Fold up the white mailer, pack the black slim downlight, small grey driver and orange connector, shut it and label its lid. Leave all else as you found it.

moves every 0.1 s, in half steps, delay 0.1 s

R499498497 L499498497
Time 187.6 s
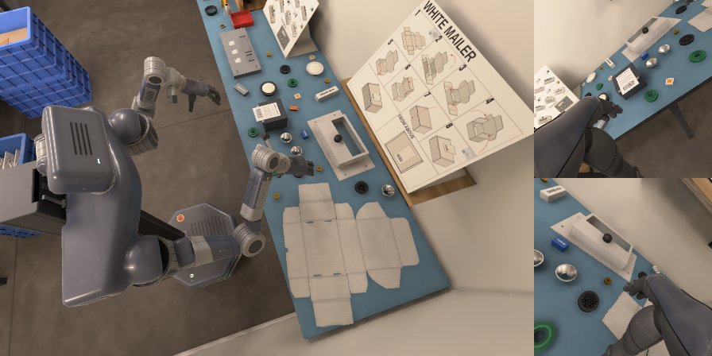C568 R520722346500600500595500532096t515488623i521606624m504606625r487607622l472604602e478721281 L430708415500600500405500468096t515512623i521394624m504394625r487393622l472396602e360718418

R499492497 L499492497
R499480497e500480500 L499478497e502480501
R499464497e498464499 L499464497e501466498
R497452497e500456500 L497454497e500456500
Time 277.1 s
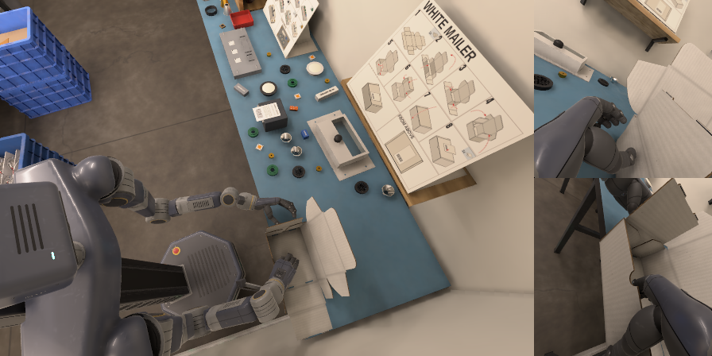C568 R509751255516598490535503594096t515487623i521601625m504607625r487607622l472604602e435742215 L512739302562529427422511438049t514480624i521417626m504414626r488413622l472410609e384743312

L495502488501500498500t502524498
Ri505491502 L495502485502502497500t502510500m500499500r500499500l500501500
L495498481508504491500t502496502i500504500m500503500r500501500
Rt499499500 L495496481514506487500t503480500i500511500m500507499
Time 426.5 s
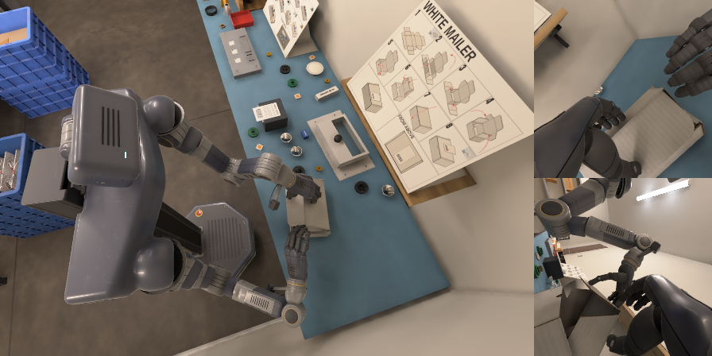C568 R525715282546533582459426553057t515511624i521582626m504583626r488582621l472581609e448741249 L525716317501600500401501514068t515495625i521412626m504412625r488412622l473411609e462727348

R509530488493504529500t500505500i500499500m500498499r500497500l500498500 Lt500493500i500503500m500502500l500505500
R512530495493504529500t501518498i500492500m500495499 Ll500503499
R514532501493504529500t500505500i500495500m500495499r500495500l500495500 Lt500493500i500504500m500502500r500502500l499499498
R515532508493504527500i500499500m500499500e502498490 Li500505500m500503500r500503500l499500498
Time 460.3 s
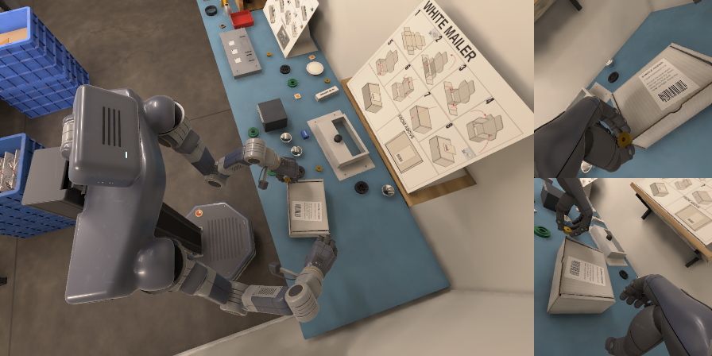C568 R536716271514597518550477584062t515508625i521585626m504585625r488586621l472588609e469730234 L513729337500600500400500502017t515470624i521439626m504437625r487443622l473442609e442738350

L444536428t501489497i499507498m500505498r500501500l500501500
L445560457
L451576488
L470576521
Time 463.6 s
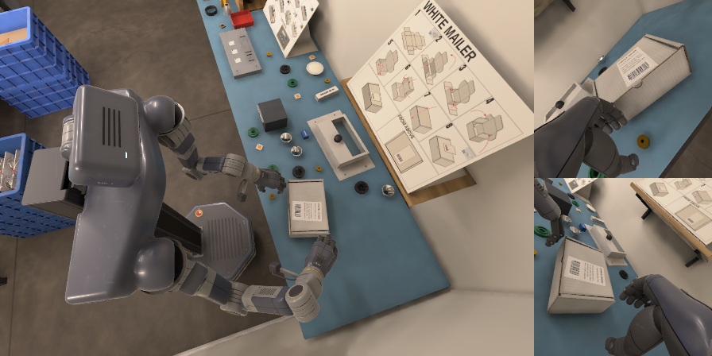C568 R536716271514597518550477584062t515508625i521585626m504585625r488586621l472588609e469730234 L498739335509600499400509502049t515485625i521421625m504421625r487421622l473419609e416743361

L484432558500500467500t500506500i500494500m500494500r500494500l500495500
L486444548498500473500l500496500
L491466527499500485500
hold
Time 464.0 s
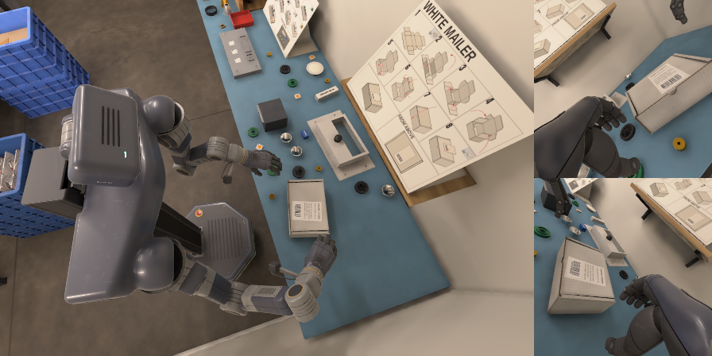C568 R536716271514597518550477584062t515508625i521585626m504585625r488586621l472588609e469730234 L496724347532595499405532502060t515490625i521416626m504416625r487415622l473413609e405742365

L500500502
hold
hold
hold
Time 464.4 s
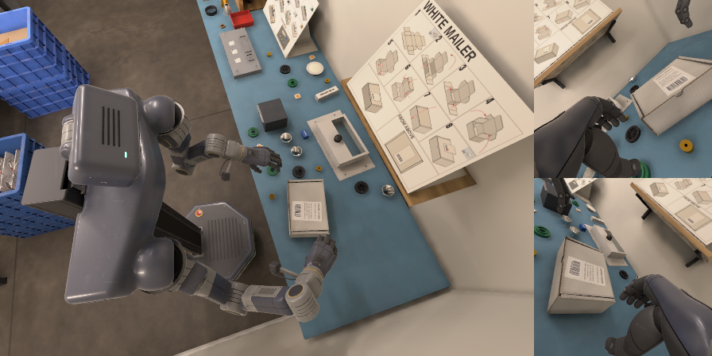C568 R536716271514597518550477584062t515508625i521585626m504585625r488586621l472588609e469730234 L496723348534594499406534502062t515491625i521415625m504415625r487414622l473412609e405742365

hold
hold
hold
hold
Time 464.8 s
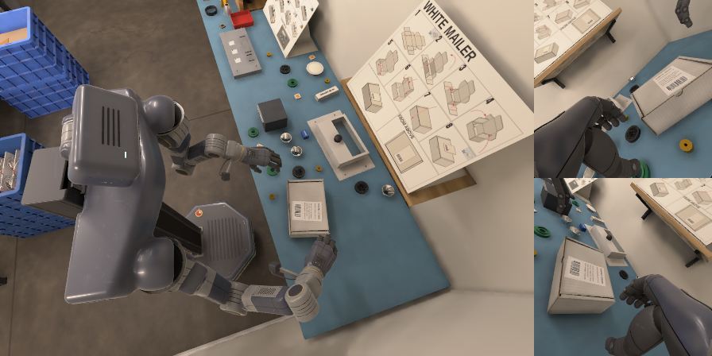C568 R536716271514597518550477584062t515508625i521585626m504585625r488586621l472588609e469730234 L496723348534594499406534502062t515491625i521415625m504415625r487414622l473412609e405742365

hold
hold
hold
hold
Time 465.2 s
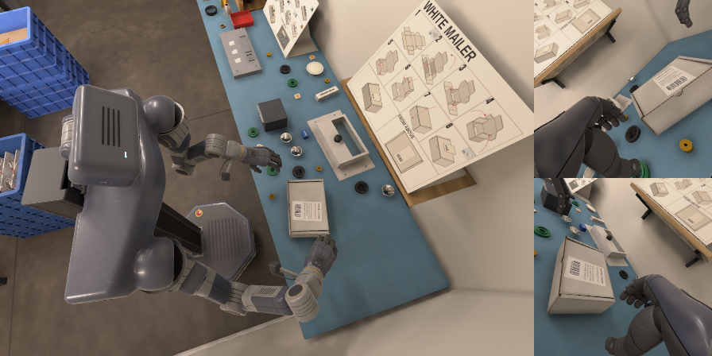C568 R536716271514597518550477584062t515508625i521585626m504585625r488586621l472588609e469730234 L496723348534594499406534502062t515491625i521415625m504415625r487414622l473412609e405742365

done
